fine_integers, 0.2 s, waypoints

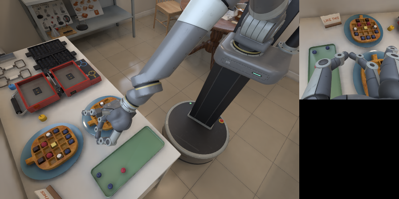R 738 -270 101, 61 -30 -73, -41 -91 4, 0, tips 0 -13 176, 30 113 167, 0 9 178, -30 113 166. Camera 823 -2 635, -51 -34 -79, -60 80 5
73776,-26977,10145,27074,-5545,10512,0,0,-1323,17557,3034,11277,16689,0,911,17772,-3034,11333,16569

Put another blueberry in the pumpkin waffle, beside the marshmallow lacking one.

76911,-24330,9813,27796,-3735,10835,2286,0,-2452,17583,3034,12636,15618,0,2229,17796,-3034,12423,15744
